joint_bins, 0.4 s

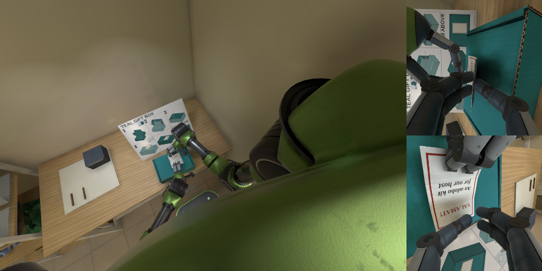R joints -15 1 90 0 -91 -70, 464 -29 943, 5 64 -76, 7 76 65, 5, tips 0 -12 146, 12 11 147, -12 11 147. L joints -55 -19 100 -13 -64 46, 380 -27 938, 85 -22 -48, -48 7 -87, 0, tips 0 6 144, 12 -7 146, -12 -7 146. Torso joints 824. Base. Camera 87 -33 1810, 40 -24 -89, -52 -86 0

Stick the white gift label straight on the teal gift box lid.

128 129 114 128 140 128 11 128 128 128 128 128 128 128 128 128 128 128 128 128 128 129 1 128 128 128 128 128 128 128 128 128 128 128 128 128
